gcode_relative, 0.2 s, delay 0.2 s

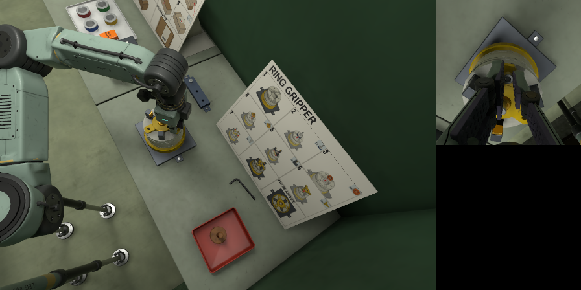R 608 98 131, 0 0 -100, -69 -73 0, 10. Base. Camera 537 -190 760, 24 27 -93, 90 -42 11

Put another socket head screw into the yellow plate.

G91 G1 X-0.3 Y-0.1 Z-0.1 A0.2 B-0.4 C-26.0 S0.5
